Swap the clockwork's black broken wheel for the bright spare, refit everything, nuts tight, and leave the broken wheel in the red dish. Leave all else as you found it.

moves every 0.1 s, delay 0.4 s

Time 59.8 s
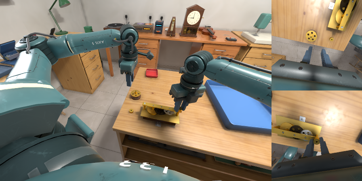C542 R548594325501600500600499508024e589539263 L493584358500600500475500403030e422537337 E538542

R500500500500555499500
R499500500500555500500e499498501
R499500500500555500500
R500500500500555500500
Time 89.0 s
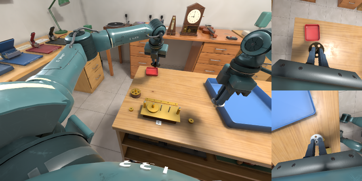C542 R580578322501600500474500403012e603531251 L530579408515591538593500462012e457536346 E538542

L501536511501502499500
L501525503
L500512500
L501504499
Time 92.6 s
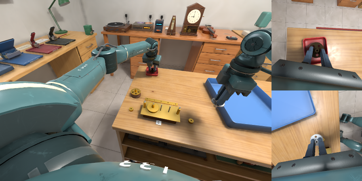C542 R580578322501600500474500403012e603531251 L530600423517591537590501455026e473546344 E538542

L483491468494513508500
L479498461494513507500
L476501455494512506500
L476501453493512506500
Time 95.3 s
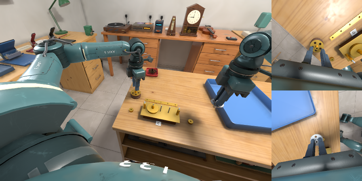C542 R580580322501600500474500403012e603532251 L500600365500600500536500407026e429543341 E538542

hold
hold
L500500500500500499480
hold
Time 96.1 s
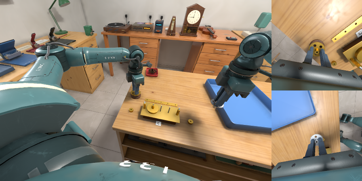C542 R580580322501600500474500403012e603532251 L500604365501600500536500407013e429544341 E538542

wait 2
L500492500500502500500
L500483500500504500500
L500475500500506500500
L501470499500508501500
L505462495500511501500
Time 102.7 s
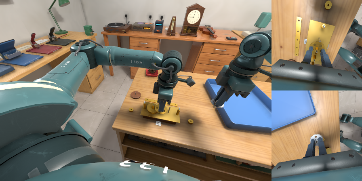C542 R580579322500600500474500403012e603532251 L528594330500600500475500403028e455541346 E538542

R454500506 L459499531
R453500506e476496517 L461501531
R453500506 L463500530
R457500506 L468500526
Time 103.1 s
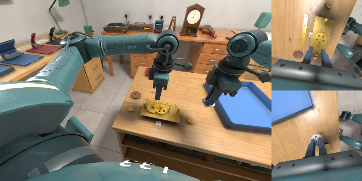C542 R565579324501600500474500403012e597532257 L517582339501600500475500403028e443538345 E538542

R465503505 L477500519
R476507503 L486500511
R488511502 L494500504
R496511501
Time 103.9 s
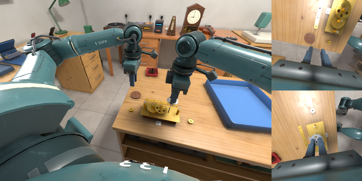C542 R538583328501600500474500403012e581533267 L497582355500600500475500403028e425539339 E538542

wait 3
R500501500
R501503500
R501505500
R500505500
R500505500
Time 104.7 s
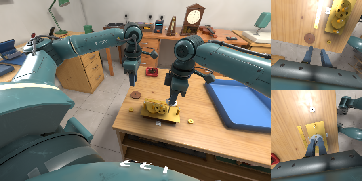C542 R538584328501600500474500403012e581533267 L497582355500600500475500403028e425539339 E538542

R500505499
R500505500
R500505500
R500505500
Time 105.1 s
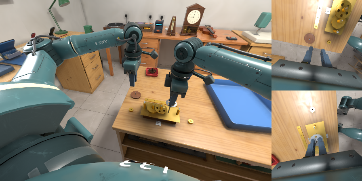C542 R538586328501600500474500403012e582535267 L497582355500600500475500403028e425539339 E538542

R500505500
R500505500
R500505500
R500505500
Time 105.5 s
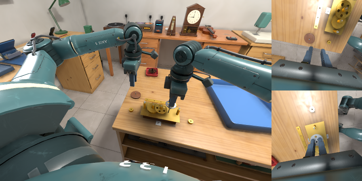C542 R538588328501600500474500403012e582536267 L497582355500600500475500403028e425539339 E538542

R500505500
R500505500
R500505500
R500505500
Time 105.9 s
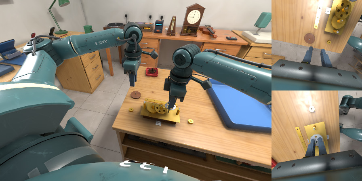C542 R538591328501600500474500403012e582537267 L497582355500600500475500403028e425539339 E538542

R500505499
R500505499e500498500
R500505500 Le501497500
R500505500
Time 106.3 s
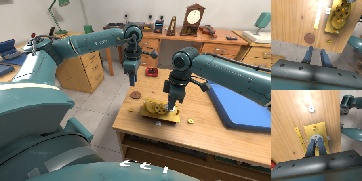C542 R538593328501600500474500403012e582539267 L497582355500600500475500403028e425539339 E538542

R500505500
R500505500
R500500500
hold
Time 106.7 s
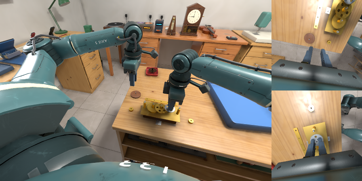C542 R538596328501600500474500403012e582538267 L497582355500600500475500403028e425539339 E538542

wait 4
R500500500500500500522
hold
hold
hold
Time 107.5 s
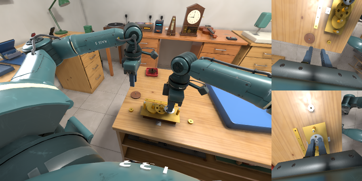C542 R538596328501600500474500403012e582538267 L497582355500600500475500403028e425539339 E538542

R500499500
R500493500500497500500
R500484500500493500500
R502475499500488500500
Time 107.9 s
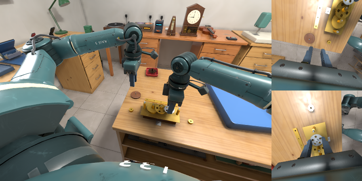C542 R538596328501600500474500403034e582538267 L497582355500600500475500403028e425539339 E538542

R504470497500485500500 L501500500
R509475492500484500500 L510500499
R515484486500483500500 L522500497
R522493481500483501500 L536500496
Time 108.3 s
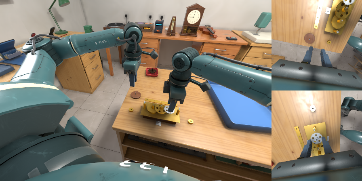C542 R538590327501600500485500401034e582535267 L497582355500600500475500403028e425539339 E538542

R526498476500483501500e530497480 L547500495
R528500474499483500500 L552501495
R528500474499483500500 L551503494
R528501474500483500500 L545514495
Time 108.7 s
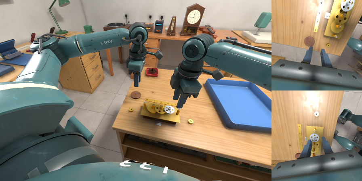C542 R546582320500600500513500401034e590532262 L509582354500600500475500403028e433539342 E538542

R528500474500483500500 L537527496
R526500476500484500500 L522539497
R524500478500485500500 L508545499
R518500482499489500500e515498479 L501538500
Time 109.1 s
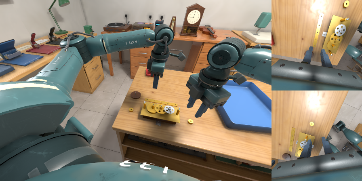C542 R558582309500600501538500408034e603532251 L530586351500600499475499403028e454539346 E538542

R512500488499493500500 L500525500e498508499
R506500494500496500500 L499512500e500500500
L499504500e498501500
Le498502500
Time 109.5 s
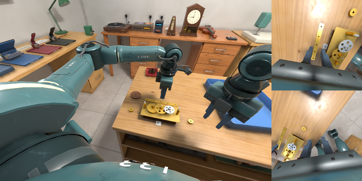C542 R567582300500600500555500416034e612533240 L534601351500600499475499403028e459546346 E538542

R500499501
hold
hold
hold
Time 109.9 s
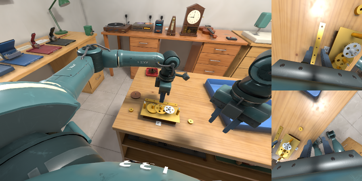C542 R568582299500600500558500418034e613533238 L534605351500600500475500403028e459547346 E538542

L500507500
L500514500
L500515500
L500512500
L500507500
hold
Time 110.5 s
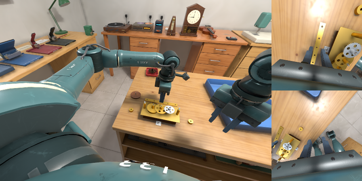C542 R568582299500600500558500418034e613533239 L534608351500600500475500403028e459549346 E538542

hold
L500500500500500500481
hold
hold
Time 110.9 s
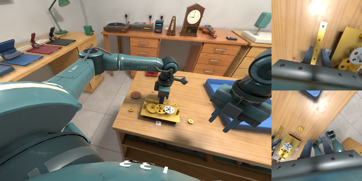C542 R568582299500600500558500418034e613533239 L534611351500600500475500403028e459550346 E538542

hold
hold
hold
R500500500500489500500 L500490500
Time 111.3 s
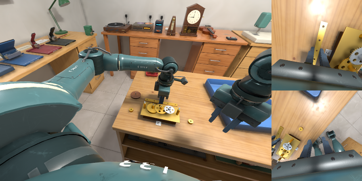C542 R568582299500600500558500418034e613533239 L534611351500600500475500403018e459550346 E538542

R500500500500478500500 L500479500
R500500500500474500500 L500468501
R500500500500474500500 L500460500
R500500500500474500500 L499456496
R500500500500474500500 L497460488
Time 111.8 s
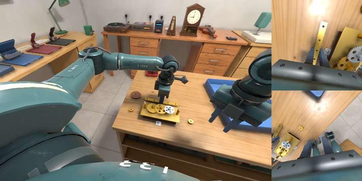C542 R568582299500600500574500432034e613533239 L534605351500600500475500403018e459548346 E538542

R500500500500474500500 L494475474
R500500500500474500500 L491490463
R500500500500474500500e500500500 L490499462
R500500500500476500500 L492502468e496499501
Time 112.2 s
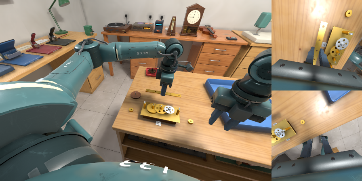C542 R568582299500600500592500461034e613535239 L533589348500600500475500403018e458541346 E538542

R500500500500485500500 L495507479e498500500
L498510490
L499508496
hold
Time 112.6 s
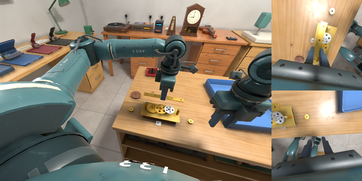C542 R568582299501600500600499502034e613535239 L529587332500600500475500403018e456540346 E538542

hold
hold
hold
hold
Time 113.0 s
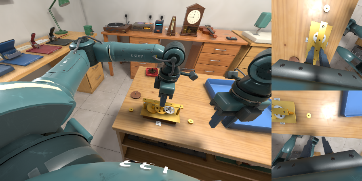C542 R568582299501600500600499504034e613535239 L529590330500600500475500403018e455541346 E538542

hold
L500501500
L499503500
L499505499
L500505499
L500505500
L500505500
L500505500
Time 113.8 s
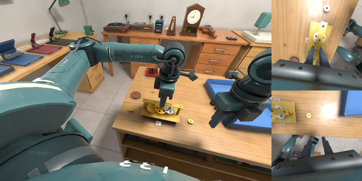C542 R568582299501600500600499503034e613535239 L528591330500600500475500403018e455542346 E538542

L500505500
L500504500
L500500500
hold
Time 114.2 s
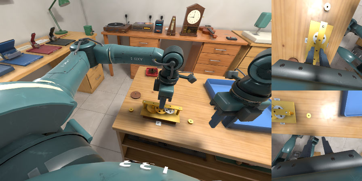C542 R568582299501600500600499503034e613535239 L528593330500600500475500403018e455543346 E538542

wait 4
L500500500500500500516
hold
hold
hold
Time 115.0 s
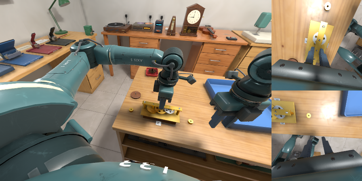C542 R568582299501600500600499503034e613535239 L528594330500600500475500403018e455543346 E538542

L500499500
R498500508 L500492500500497500500
R495500517 L500483500500493500500
R492501528 L494476502500489500500
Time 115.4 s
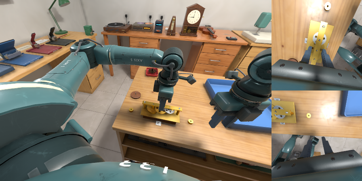C542 R568582299501600500600499503034e613535239 L528594330500600500475500403034e455543346 E538542

R490503537 L487472503500486500500
R489513538 L476479505500484500500
R490526532 L466491507500483501500
R494535520 L459498509500483501500
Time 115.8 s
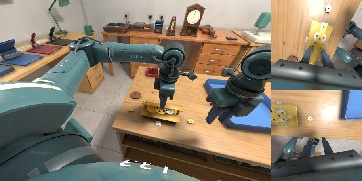C542 R567582306500600500600500503034e609535245 L527588331500600500485500401034e454540346 E538542

R498539508e496517503 L457500509500483500500
R500532501 L459502508500483500500
R500522500 L463505507500483500500
R500512500 L470514506500483501500
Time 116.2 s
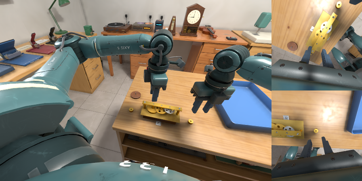C542 R563594320500600499600500503034e600540255 L511582334500600500513500401034e440538344 E538542

L477524505500483501500
L487533502500484501500
L495537501500485500500
L499532500500488500500
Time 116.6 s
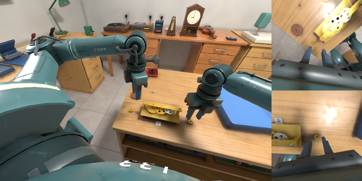C542 R563603320501600500600499503034e600546255 L498585337500600500536500407034e423540338 E538542

L500521500500492500500
L500511500500496500500
hold
L500500500
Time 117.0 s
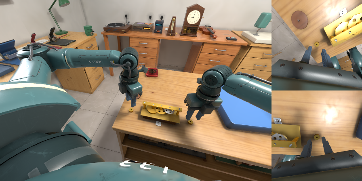C542 R563603320501600500600499503034e600546255 L494601337500600500557500418034e419544336 E538542

hold
R500501500
R501508500
R501516500
R501519500
R500517500
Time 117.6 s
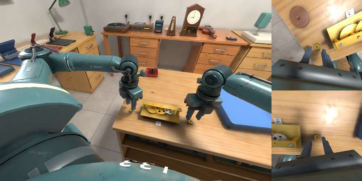C542 R563603320501600500600499503034e600546255 L494603337500600500558500419034e419545336 E538542

R500511500
hold
hold
R500500500500500500478
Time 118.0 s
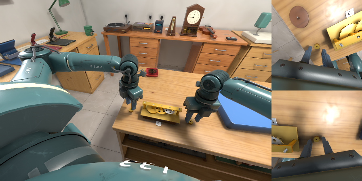C542 R563610320501600500600499503034e599549255 L494603337500600500558500419034e419545336 E538542

hold
hold
hold
hold
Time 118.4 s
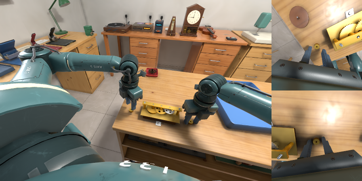C542 R563611320501600500600499503034e599550255 L494603337500600500558500419034e419545336 E538542

hold
R500490500500499500500
R500479500500497500500
R500467500500496500500
R499459501500495500500e500475503
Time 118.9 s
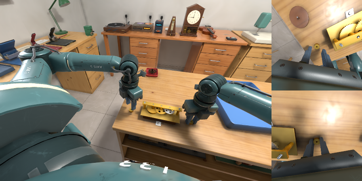C542 R563611320501600500600499503021e599550255 L494603337500600500558500419034e419545336 E538542

R494456502500494500500 Le499499500
R486460503500493500500
R475476506500493500500
R466493508499494500500
